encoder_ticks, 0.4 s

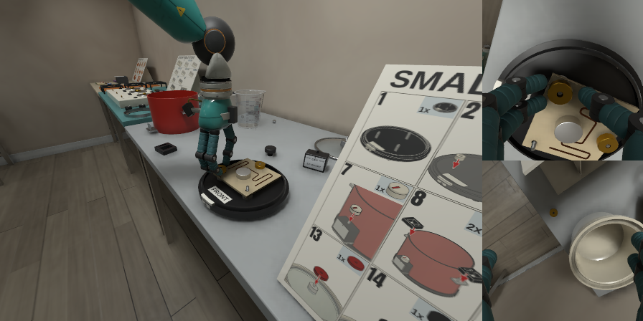R joints 102 90 -78 100 107 -94 -12, 440 -375 299, 0 0 -100, 71 71 0, 126, tips 0 -75 146, 12 74 147, -12 74 147. L joints 104 70 -119 101 -79 52 52, 455 309 59, -1 0 -100, 99 14 -1, 30, tips 0 24 145, 12 -23 147, -12 -23 146. Torso joints 474. Base. Head 36 29. Camera 182 53 272, 71 51 -48, 59 -81 0
3207,3070,1157,3185,3270,975,1913,126,0,-75,146,12,74,147,-12,74,147,3228,2840,695,3193,1153,2635,2636,30,0,24,145,12,-23,147,-12,-23,146,474,0,0,2048,2456,2377

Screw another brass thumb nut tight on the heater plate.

3211,3073,1160,3187,3271,972,1913,126,0,-75,146,12,74,147,-12,74,147,3269,2835,639,3203,1173,2604,3266,30,0,24,145,12,-23,147,-12,-23,146,473,0,0,2048,2455,2377
